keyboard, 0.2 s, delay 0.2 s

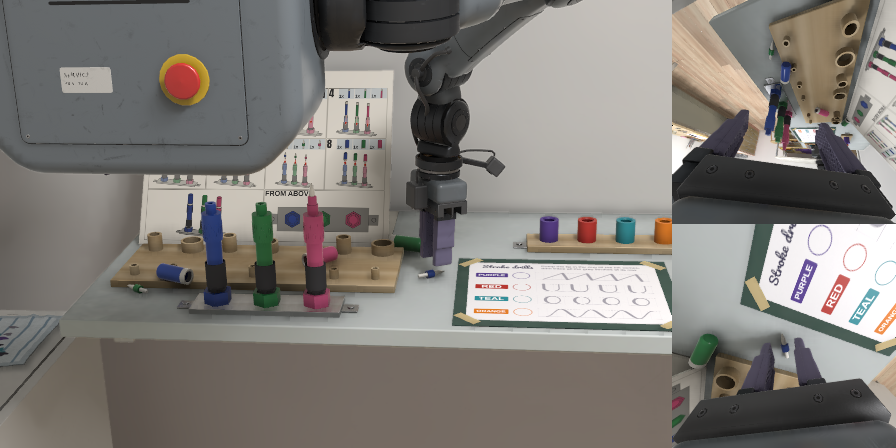R 130 582 1517, -4 100 -1, 38 0 -92, 30. L -320 421 1551, 50 79 -36, 58 0 82, 94. Base. Camera 621, -1 33 94, 100 4 0

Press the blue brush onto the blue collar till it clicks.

R> f11
